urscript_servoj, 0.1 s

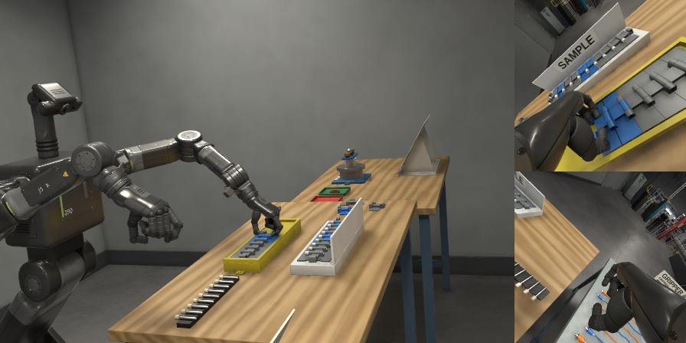R joints 93 55 -65 70 79 -78 4, 601 -401 231, 0 0 -100, 99 17 0, 21, tips 17 22 106, 17 73 107, 6 44 74, -10 40 66, -22 39 60. L joints 101 49 -114 90 67 -45 53, 589 273 31, -1 -2 -100, -100 2 1, 10, tips 18 -29 107, 18 -63 108, 6 -45 63, -10 -43 56, -22 -42 51. Torso joints 292. Base. Camera 1253 -1412 580, -37 91 -18, 93 35 -11
servoj([1.6318, 0.9537, -1.1345, 1.2269, 1.3744, -1.3535, 0.0673]) # right
rq_move(198) # right
set_thumb([0.017, 0.022, 0.106]) # right
set_index([0.017, 0.073, 0.107]) # right
set_middle([0.006, 0.044, 0.074]) # right
set_ring([-0.010, 0.040, 0.066]) # right
set_little([-0.022, 0.039, 0.060]) # right
servoj([1.7581, 0.8597, -1.9893, 1.5680, 1.1678, -0.7934, 0.9299]) # left
rq_move(229) # left
set_thumb([0.018, -0.029, 0.107]) # left
set_index([0.018, -0.063, 0.108]) # left
set_middle([0.006, -0.045, 0.063]) # left
set_ring([-0.010, -0.043, 0.056]) # left
set_little([-0.022, -0.042, 0.051]) # left
set_torso([0.292])
set_base([0.000, 0.000, 0.0000])

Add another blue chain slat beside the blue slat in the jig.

rq_move(197) # right
set_thumb([0.017, 0.021, 0.106]) # right
set_ring([-0.010, 0.040, 0.067]) # right
set_little([-0.021, 0.040, 0.059]) # right
servoj([1.7561, 0.8538, -1.9879, 1.5592, 1.1735, -0.7925, 0.9247]) # left
rq_move(222) # left
set_thumb([0.018, -0.027, 0.107]) # left
set_index([0.018, -0.065, 0.108]) # left
set_ring([-0.010, -0.044, 0.056]) # left
set_little([-0.022, -0.042, 0.050]) # left
set_base([0.000, 0.000, -0.0004])
